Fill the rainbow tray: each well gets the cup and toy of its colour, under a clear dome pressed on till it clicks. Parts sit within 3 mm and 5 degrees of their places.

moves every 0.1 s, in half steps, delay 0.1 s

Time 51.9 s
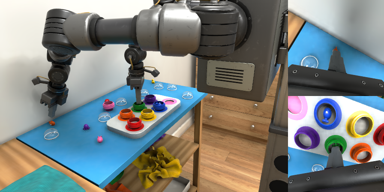C522 R487605484500600500488500401000e523506525 L393606468460591514533500594000e444515409

hold
R500502500
hold
R499502503
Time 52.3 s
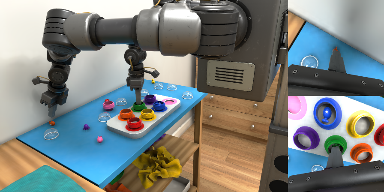C522 R487605484500600500488500401000e523506525 L393606468460591514533500594000e444515409

hold
R497502503
R497502503
hold
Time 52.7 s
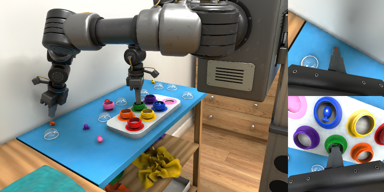C522 R487605484500600500488500401000e523506525 L393606468460591514533500594000e444515409

R498502501
hold
R500498500
R501492502
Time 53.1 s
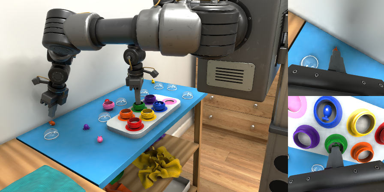C522 R487605485500600500488500401000e523506525 L393606468460591514533500594000e444515409

R501482502
R500472500500500500530
R502468499
R500472500
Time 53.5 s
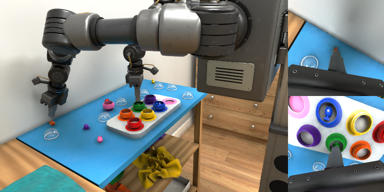C522 R487600485500600500488500401009e523503525 L393606468460591514533500594000e444515409

R500484500
R500494500
hold
hold
hold
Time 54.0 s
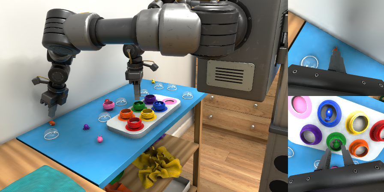C522 R487598485500600500488500401030e524502525 L393606468460591514533500594000e444515409

hold
R500498500500486500485
R500500500500468500500
R500500500500438500500e499484492
R502500499500412500500
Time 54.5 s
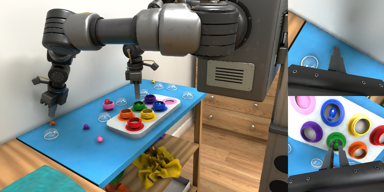C522 R487598485500600500512500401015e524500525 L393606468460591514533500594000e444515409

R502500499500400500500e498474486
R502500499500396500500
R502500499500398500500
R500500500500396500500e499476483
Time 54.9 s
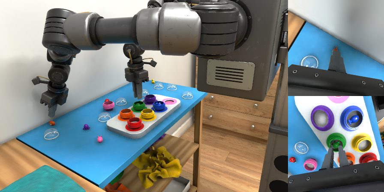C522 R487598485500600500575500434015e523495522 L393606468460591514533500594000e444515409

R500502500500396500500
R500502500500396500500
R502504499500398500500e499494494
R502504499500396500500e499506503
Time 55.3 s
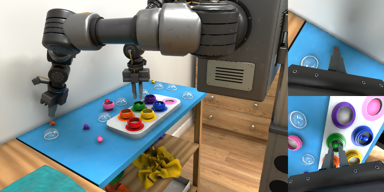C522 R487599484500600500600500504015e523492519 L393606468460591514533500594000e444515409

R502506499500398500500
R500508500500396500500e498506501
R500510500500398500500e498508501
R500510500500398500500e499510503
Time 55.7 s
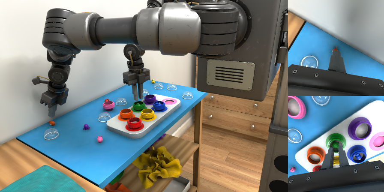C522 R487600484500600500571500570015e523493519 L393606468460591514533500594000e444515409

R502512499500396500500e498510501
R502512499500400500500e498518505
R500510500500424500500e498516505
R500508500500452500500e498508501
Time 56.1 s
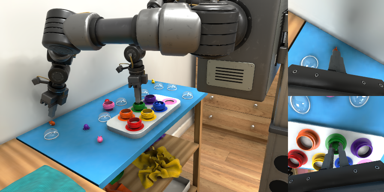C522 R487603484500600500512500599015e522496520 L393606468460591514533500594000e444515409

R500508500500478500500e499502498
R502510499500492500500e499502498
R500510500
R500510500 L500498500
